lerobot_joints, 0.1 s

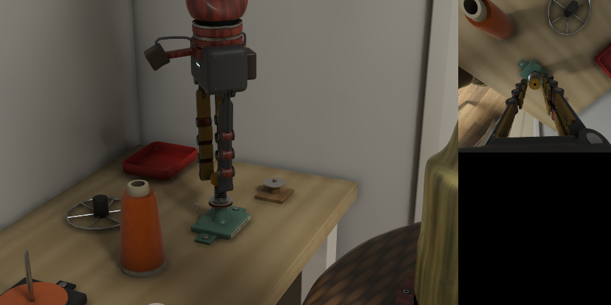R joints 28 23 33 90 0 33 95, 531 -266 85, 0 0 -100, 83 -55 0, 33. Torso joints 261. Base. Camera -81 457 496, 59 -71 -38, -78 -63 -1
{"j1.pos": 28.1, "j2.pos": 23.2, "j3.pos": 33.3, "j4.pos": 89.8, "j5.pos": 0.1, "j6.pos": 33.4, "j7.pos": 95.2, "grip.pos": 25, "t1.pos": 260.5, "forward.pos": 0.0, "left.pos": 0.0, "turn_left.pos": 0.0}

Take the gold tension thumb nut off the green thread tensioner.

{"j1.pos": 28.1, "j2.pos": 23.3, "j3.pos": 33.3, "j4.pos": 89.7, "j5.pos": 0.1, "j6.pos": 33.6, "j7.pos": 115.6, "grip.pos": 0, "t1.pos": 260.5, "forward.pos": 0.0, "left.pos": 0.0, "turn_left.pos": 0.0}
